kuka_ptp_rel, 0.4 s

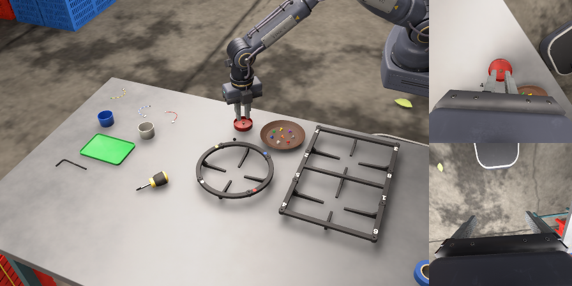R joints -43 33 -10 75 -11 84 36, 446 6 320, 0 0 -100, 0 100 0, 110. L joints 28 49 -27 61 8 58 91, 480 577 43, 2 -1 -100, -67 -74 0, 18. Torso joints 514. Camera -29 1546 910, 40 -63 -67, -87 -49 -7

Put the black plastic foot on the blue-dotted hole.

R: PTP_REL {A1 0.01, A2 0.10, A3 0.00, A4 -0.23, A5 0.01, A6 0.15, A7 -0.01}
L: PTP_REL {A1 16.68, A2 0.25, A3 12.00, A4 -11.57, A5 11.07, A6 11.10, A7 -15.79}
